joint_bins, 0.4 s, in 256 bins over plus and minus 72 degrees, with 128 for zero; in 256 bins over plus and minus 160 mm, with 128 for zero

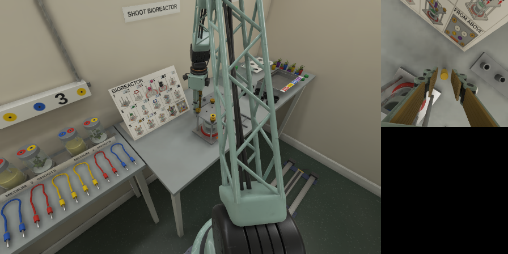R joints 36 43 104 0 33 114, 651 -451 73, 0 0 -100, 50 -87 0, 38. Torso joints 155. Base. Camera 41 155 738, 54 -48 -69, -67 -74 0

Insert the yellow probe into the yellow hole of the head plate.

128 128 128 128 128 128 22 128 128 128 128
